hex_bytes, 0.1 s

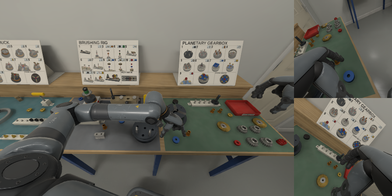R 445 256 263, 0 100 0, 9 0 100, 62, tips 17 7 124, 27 86 125, 6 86 125, -13 40 67. L 133 474 250, 0 98 -22, -99 -4 -15, 71, tips 17 12 122, 29 -105 124, 6 -44 77, -13 -41 66. Base. Head 15 42. Camera 1400, 0 67 74, 100 0 0

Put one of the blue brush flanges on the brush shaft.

8008008008008008005948008008008008008008008008008008008007FC7F88098008008004937FF7BF80D800817806800800800800800800800800800800800
